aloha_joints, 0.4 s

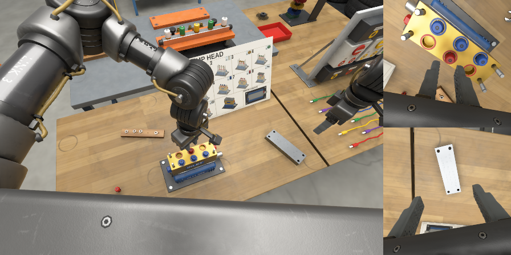R joints 109 59 -123 115 -70 1 100, 441 -417 252, 1 0 -100, -69 72 -1, 76. L joints 93 -1 -113 114 -67 -7 -110, 372 19 187, 1 -1 -100, -72 69 -1, 24. Torso joints 873. Base. Head 3 60. Camera 116 3 751, 50 3 -87, 5 -100 0
[1.620, -0.025, -1.977, 1.996, -1.171, -0.128, -1.923, 0.21, 1.908, 1.034, -2.153, 2.012, -1.230, 0.025, 1.740, 0.69, 0.873, 0.000, 0.000, 0.000, 0.050, 1.051]

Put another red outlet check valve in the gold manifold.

[1.627, 0.112, -1.928, 1.859, -1.177, -0.048, -1.659, 0.28, 1.908, 1.035, -2.154, 2.013, -1.230, 0.025, 1.740, 0.69, 0.873, 0.000, 0.000, 0.000, 0.049, 1.051]
